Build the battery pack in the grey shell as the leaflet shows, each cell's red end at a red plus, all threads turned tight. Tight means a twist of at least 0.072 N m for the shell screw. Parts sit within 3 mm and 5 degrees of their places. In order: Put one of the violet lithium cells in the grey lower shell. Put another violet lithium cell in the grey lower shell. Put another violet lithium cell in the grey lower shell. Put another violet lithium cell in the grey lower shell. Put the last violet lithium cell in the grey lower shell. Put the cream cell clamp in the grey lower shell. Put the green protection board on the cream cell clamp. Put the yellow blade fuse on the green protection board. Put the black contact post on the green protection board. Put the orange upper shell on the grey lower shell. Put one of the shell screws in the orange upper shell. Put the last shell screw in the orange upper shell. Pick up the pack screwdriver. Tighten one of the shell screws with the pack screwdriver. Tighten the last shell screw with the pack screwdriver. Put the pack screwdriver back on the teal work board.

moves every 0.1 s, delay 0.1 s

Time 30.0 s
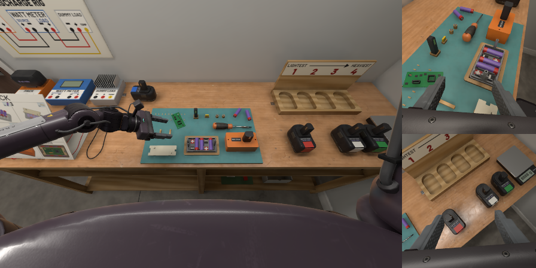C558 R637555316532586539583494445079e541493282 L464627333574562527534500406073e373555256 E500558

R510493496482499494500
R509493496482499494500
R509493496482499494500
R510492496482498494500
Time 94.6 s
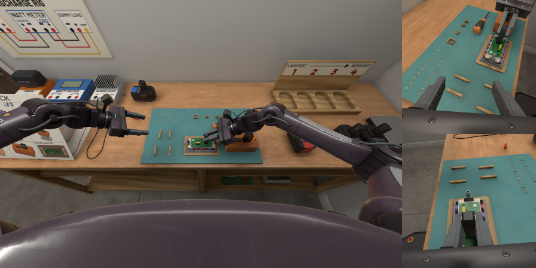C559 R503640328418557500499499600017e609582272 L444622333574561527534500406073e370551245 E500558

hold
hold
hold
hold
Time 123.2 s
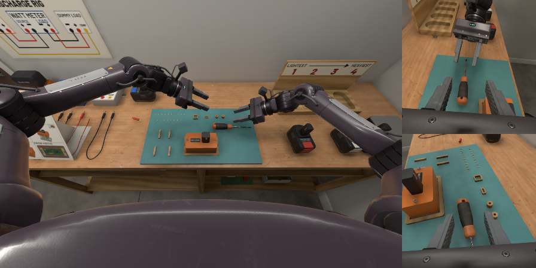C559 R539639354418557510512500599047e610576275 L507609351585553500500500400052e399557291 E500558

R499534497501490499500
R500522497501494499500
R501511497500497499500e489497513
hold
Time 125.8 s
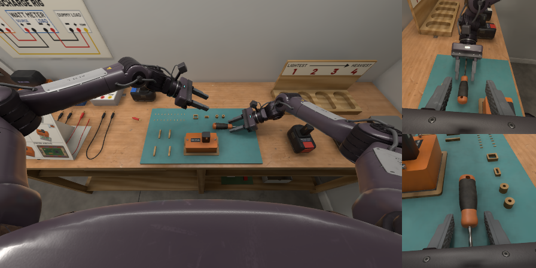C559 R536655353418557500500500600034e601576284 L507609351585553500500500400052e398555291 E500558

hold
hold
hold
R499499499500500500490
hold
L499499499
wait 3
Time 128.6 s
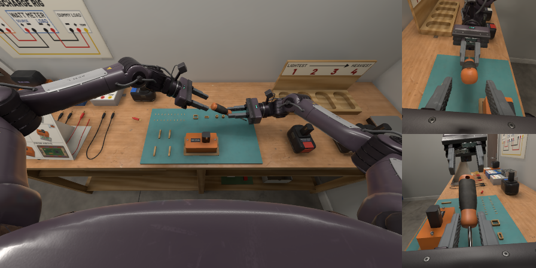C559 R529624351401511500500500600026e607578277 L506609351585553500500500400052e398555291 E500558

hold
hold
hold
L508505498
L518511498
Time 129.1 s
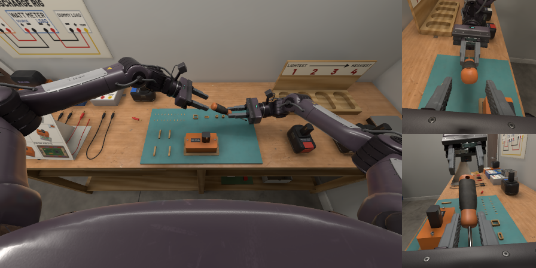C559 R529624351401512500500500600026e608578277 L508610351585553500500500400052e399556292 E500558

L526516498
L528517499
L524515498
L517510499
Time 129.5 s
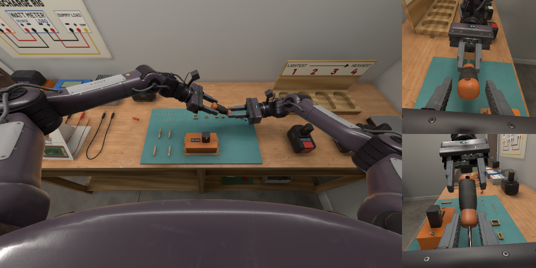C559 R529624351401512500500500600026e607578276 L519617350585553500500500400052e407560296 E500558

L513508499
L511506499
L506503498
hold
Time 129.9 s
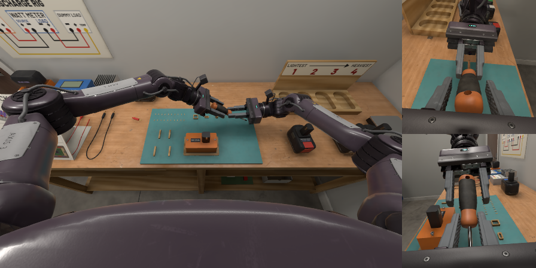C559 R529624351401512500500500600026e607578277 L524620351585553500500500400052e411562298 E500558

hold
L498499498500499500472
hold
L499499499
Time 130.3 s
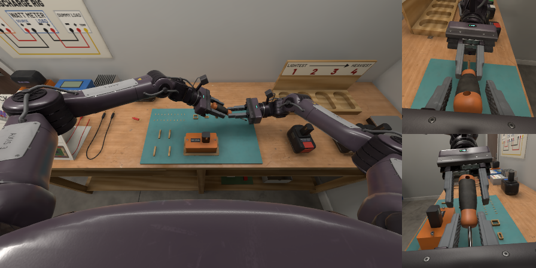C559 R529624351401512500500500600026e607578277 L524620350585553501501500400052e411562298 E500558

hold
hold
hold
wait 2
R499499499500501500520
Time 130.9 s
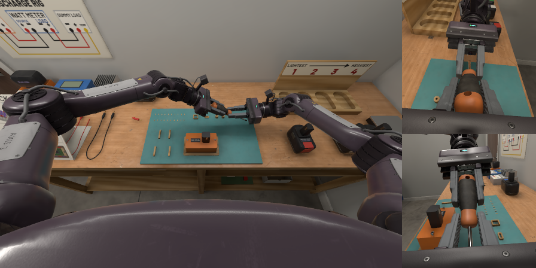C559 R529624351401512500499500600026e607578277 L524620351585553501501500400033e411562298 E500558

hold
R499499499
hold
R498499498500500500500 L499499499
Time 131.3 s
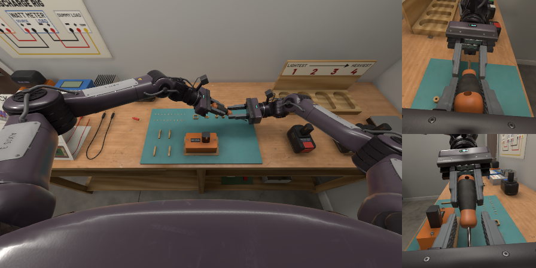C559 R529624351401511500500500600046e607578276 L524620350585553501501500400032e411562298 E500558

hold
R504498499
R514497499
R526496498
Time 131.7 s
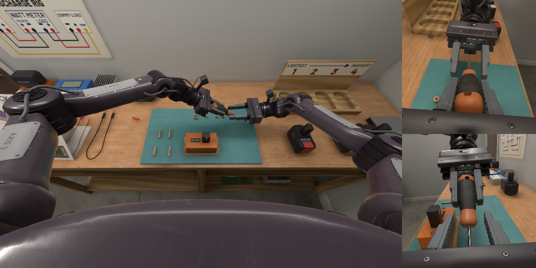C559 R532623351401511500500500600046e608577276 L524620351585553501501500400032e411562298 E500558

R537495498e508484501
R538494498e507483501 L499495498500500501500
R530495498e503488503 L497487499500501503500
R517497498e499493504 L495480498500501505500
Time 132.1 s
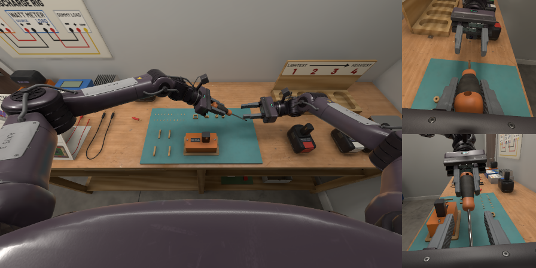C559 R547622351401511500500500600046e612571275 L524618351583555500501500400032e411560298 E500558

R505498499 L494475497500500507500
L493474495500500510500
L493474493500500511500
L493476491492492513500
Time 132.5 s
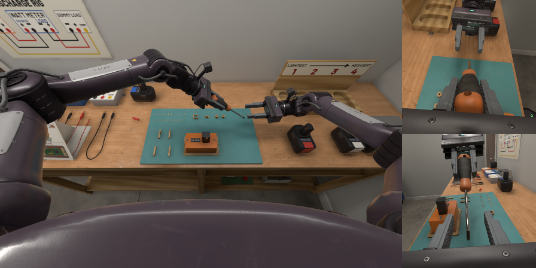C559 R549621351401511500500500600046e612570276 L521608349575566501501500400032e411550299 E500558

L493479488478478514500
L493483487469466514500
L494486487468461514500
L495489487470459513500
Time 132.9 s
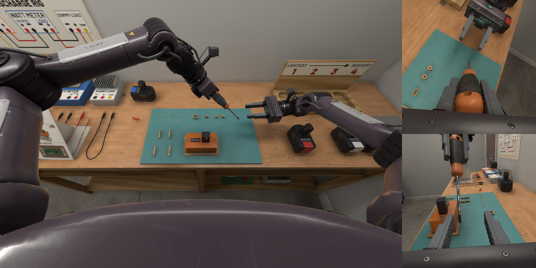C559 R549621351401511500500500600046e612570276 L519600344559581500546467418033e416543301 E500558

L495491487473457513500
L496492486475455513500e521483505
L496492486477454513500e522467502
L496493486479453513500e523461499
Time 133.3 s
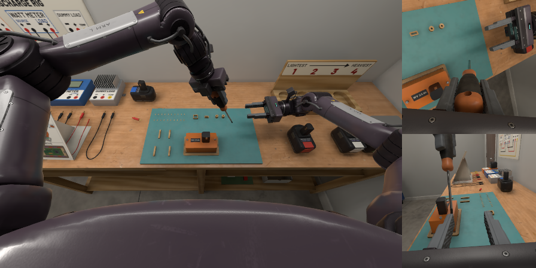C559 R549621351401511500500500600046e612570275 L517597339541591501590460481033e424535303 E500558

L496495486482452513500e526462497
L497497487485452512500e528466495
L497497488487451512500e528469493
L497498489488449511500e528474493
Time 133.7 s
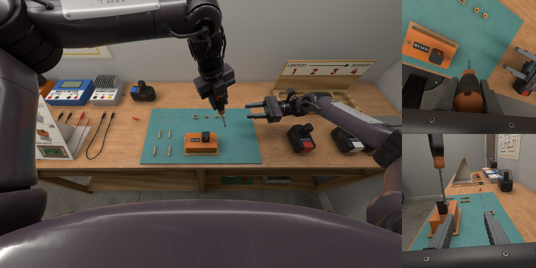C559 R549621351401511500500500600046e612570276 L516595334521598501581482555033e434519301 E500558

L498499490491449509500e526479493
L497501491493450508500e523486494
L497501491494450507500e520490495
L498502492496449506500e518492496
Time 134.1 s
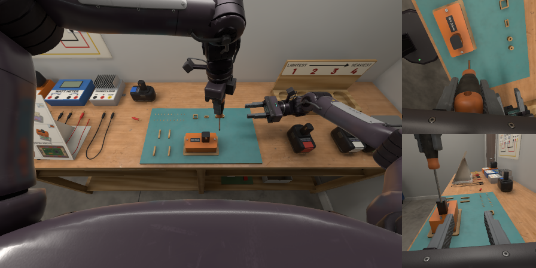C559 R549621351401511500500500600046e612570276 L515596330508600500521498598033e443512298 E500558

L498504492497449505500e517493496
L498505492498460504500e514497497
L498505493499481504500
L498504495
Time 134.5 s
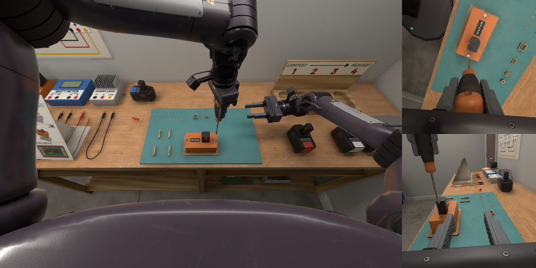C559 R549621351401511500500500600046e612570276 L515598328501600500466500594032e448510296 E500558

L498502497
L498500498
hold
hold
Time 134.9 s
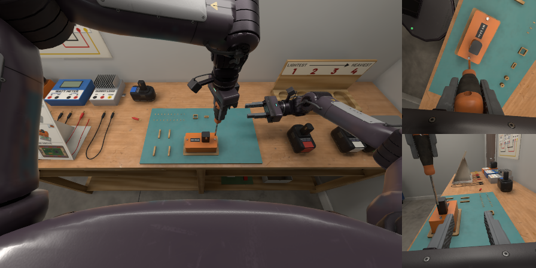C559 R549621351401511500500500600046e612570276 L515599327500600500466500594032e448510296 E500558

hold
L500507498501500500500
L500513498
L499513498
L499510499500500500500
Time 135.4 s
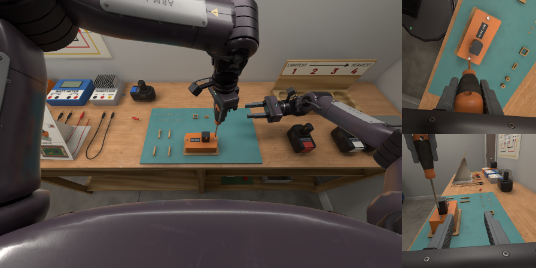C559 R549621351401511500500500600046e612570276 L515602327500600500466500594032e448512298 E500558

L498508499
L498506499
L499505498
L499504498500503500500
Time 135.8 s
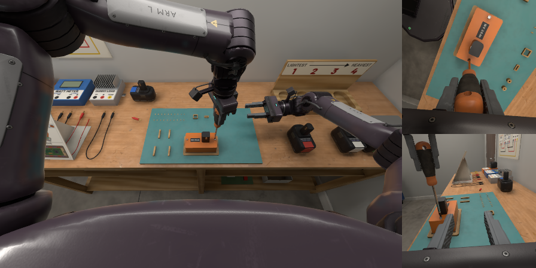C559 R549621351401511500500500600046e612570276 L515606327500600500466500594033e449514299 E500558

L499503499500520500500
L498502499500539500500e508490495
L498502499501547500500
L499502498501549500500
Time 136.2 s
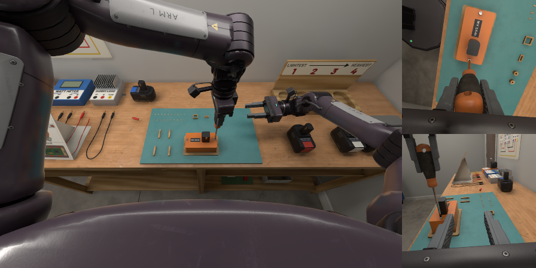C559 R549622351401511500500500600046e612570276 L515607327500600500504500600032e450511297 E500558

L499502499501549500500
L499502499500549500500e510489491
L499502499500550500500
L499502498501550500500
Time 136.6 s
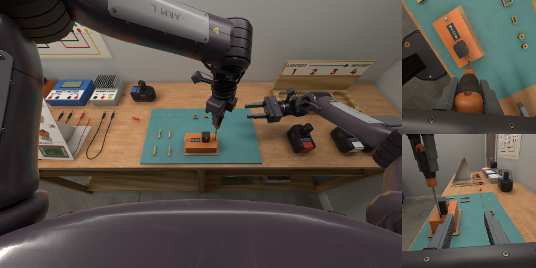C559 R549621351401511500500500600046e612570276 L515607327500600499570501571032e453505293 E500558

L499502498501549500500
L499502499501549500500e511490490
L498502499500549500500
L499502499500550500500e505498497
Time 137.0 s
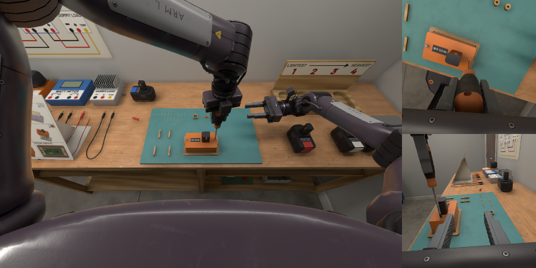C559 R549621351401511500500500600046e612570276 L515607327499600500600501506032e457500289 E500558

L499502499500550500500e501503502
L498502499500549499500e500504503
L498502499500549499500e499503503
L499502498500546500500e502502502
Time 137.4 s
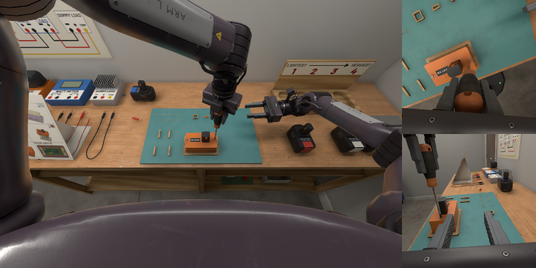C559 R549621351401511500500500600046e611570276 L515607327499600500578501437032e456500289 E500558

L499502498500529500500
L499502498500511500500
hold
hold
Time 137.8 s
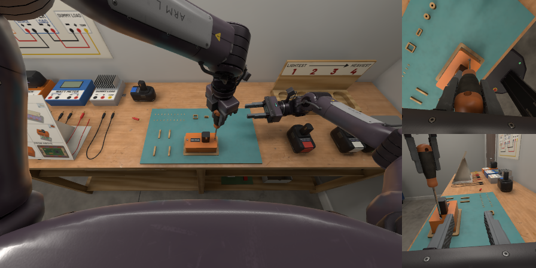C559 R549622351401511500500500600046e611570276 L515607327499600501551501414032e457500288 E500558

L498498499500496499500
L498496499500489499500
L499495499500473500500
L499497498500458500500
